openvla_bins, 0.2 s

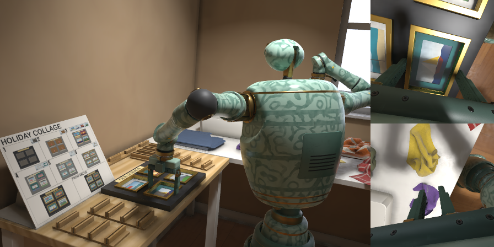R 652 -100 1801, -6 97 23, 11 24 -97, 26. L -83 244 1353, -6 97 24, 91 15 -38, 98. Base. Camera 605, 6 -97 -24

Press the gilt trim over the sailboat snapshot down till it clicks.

128 128 128 128 128 128 60 128 131 128 128 128 128 203 128 128 128
